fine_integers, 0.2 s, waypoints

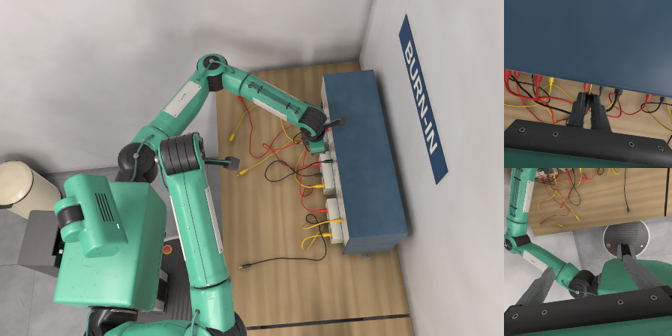R 314 147 650, -3 26 -97, 11 -96 -26, 110. L 620 429 166, 15 1 -99, 13 -99 1, 11. Base. Camera 529 -246 1611, -9 38 -92, 100 5 -8
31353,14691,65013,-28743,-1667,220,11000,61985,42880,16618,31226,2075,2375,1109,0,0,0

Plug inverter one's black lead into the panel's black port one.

31449,14670,65001,-28743,-1662,234,11000,62018,42868,16591,31312,1964,1286,0,20,-14,-7
